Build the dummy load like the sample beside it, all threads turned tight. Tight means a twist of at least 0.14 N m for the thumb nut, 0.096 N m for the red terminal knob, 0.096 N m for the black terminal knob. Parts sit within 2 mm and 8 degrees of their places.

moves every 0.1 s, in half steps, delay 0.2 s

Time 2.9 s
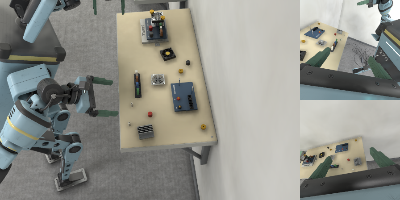C555 R461739424583550523519513403110e366749365 L446758551507536407402488488110e386789617

hold
R500494500 L500492500
R497480499e507488496 L500478500e496474505
R497466499e508474493 L499464498e491454505
R500462500e503464494 L498462501e490452503
R503474501500500500500e502468496 L501476502500500500500e491468500
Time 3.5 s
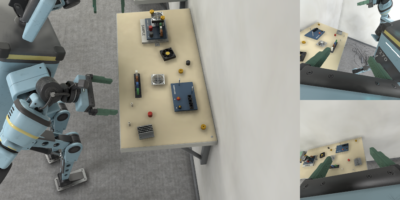C555 R461735424583550523519513403110e367748365 L446754551507536407402488487110e386786617

L503492501e496486500
R503500501 L502502499
hold
hold
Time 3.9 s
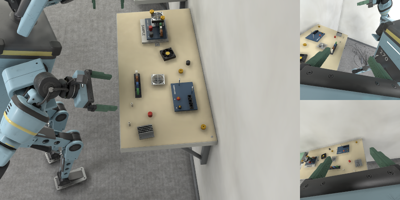C555 R461731424583550523519513403110e368741364 L447750551507536407402488487110e384779618

hold
hold
B503497495
B507491488
B512484479
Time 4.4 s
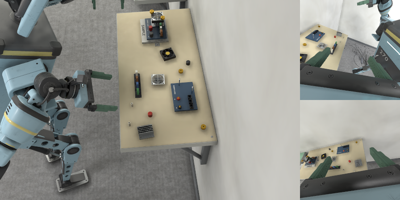C555 R461731424583550523519513403110e368742364 L446750551507536407402488487110e384779618

B517478471
B520473464
B523469459
B525466456
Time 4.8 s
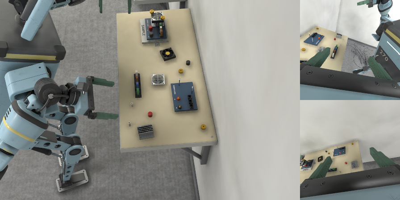C555 R464731414585550518513513402110e367742359 L456750541502536407401488493110e398779611

B526465454
B526465454
B525466455
B523469458
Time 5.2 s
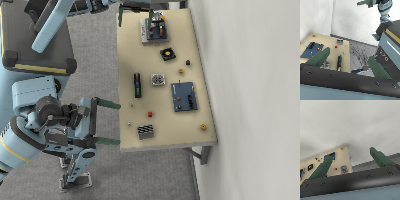C555 R468731389586550507500513401110e365742348 L478750517489536407401488507110e429779594

B520473463
B517477470
B513483477
B508489485
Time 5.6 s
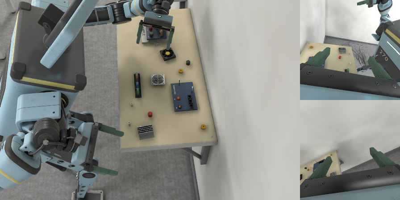C555 R469731366586550496487513402110e361742338 L495750491477537410403488519110e457779574

B503496493
hold
hold
hold
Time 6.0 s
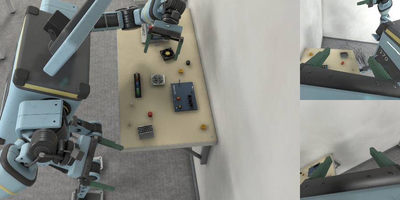C555 R468731356586550491482513402110e359742334 L501750480473537411404488524110e467779565

hold
hold
hold
hold
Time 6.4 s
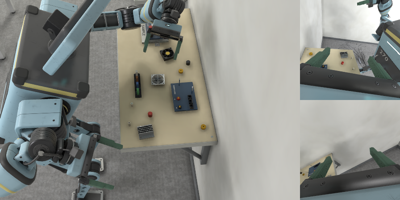C555 R468731357586550491482513402110e359742335 L500750481473536411404488524110e466779566

L497510490500500500472
L493522479502498499500
L488536467507494496500
L485546458511490496500
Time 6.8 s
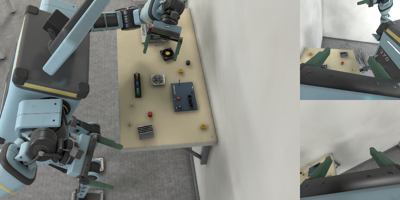C555 R468731357586550491482513402110e359742335 L500752479473537411404488524102e466780565

L482558448517486493500
L480568440520482491500
L479574438521480493500
L478576437524480493500
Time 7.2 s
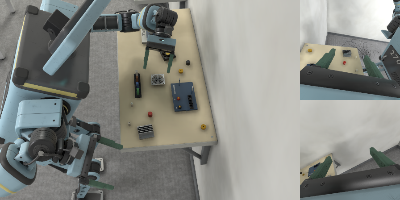C555 R468731357586550491482513402110e359742335 L495765467485549414401491512082e465784564

L479576436524480493500
L479574436524480493500
L478570437523480496500
L477566439521482497500
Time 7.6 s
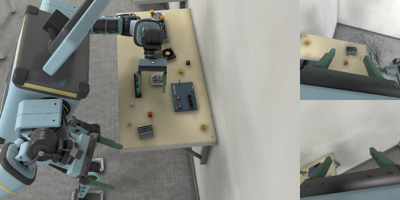C555 R468731357586550491482513402110e359742335 L491780455498562421400495498082e466785561

L478556446519486496500
L481544455517488497500
L487530466513490499500
L491520475509494500500
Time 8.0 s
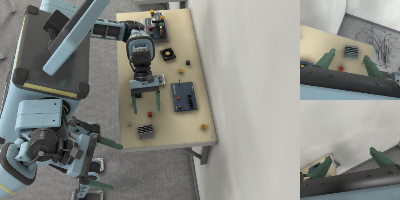C555 R468731357586550491482513402110e359742335 L486793442509573432401499486082e470786550

L496510489
hold
hold
hold
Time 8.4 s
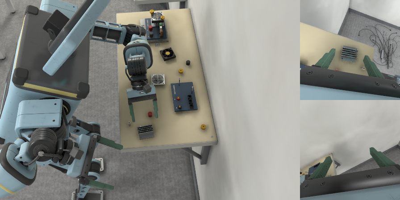C555 R468731357586550491482513402110e359742335 L484797438512577437402500482082e471786543

L499512494500498500500
L499524487
L501532481
L501536481
L500538484
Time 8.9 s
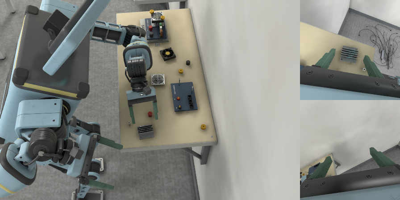C555 R468731357586550491482513402110e359742335 L484800436512577437402500481082e471787543

L501534486498498501500
L500526488
L499516494
L499508498
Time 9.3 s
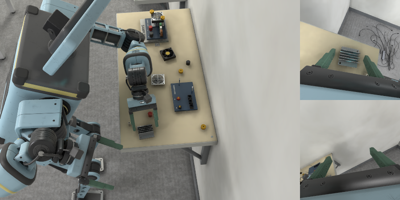C555 R468731357586550491482513402110e359742335 L484808433512576437402500481082e469791540

L500504500
hold
L500500500501500502460
L500500500501500502460
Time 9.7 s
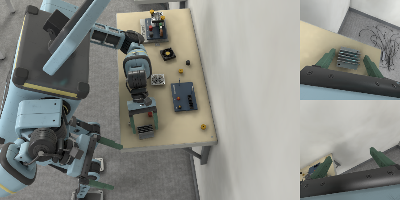C555 R468731357586550491482513402110e359742335 L484810432512576436402499480082e469793540

L500500500500500500460
L500500500500500500460
L500500500500500500490
L500500500500500500490
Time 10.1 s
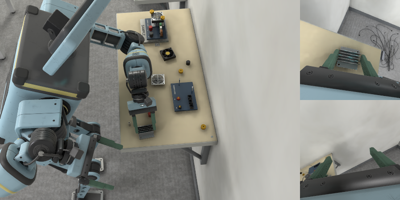C555 R468731357586550491482513402110e359742335 L484810432512576437402499480062e469793540

L500500500500500500490
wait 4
L500486500
L504472502499498498500
L513466511499490498500
L524466521500480500500
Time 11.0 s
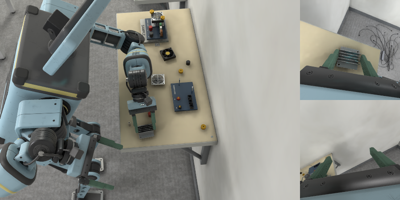C555 R468731357586550491482513402110e359742335 L484807432512576437402499480062e469791539

L529472527500474500500
L532478528500468500500
L533482530500464500500
L534482531500464500500
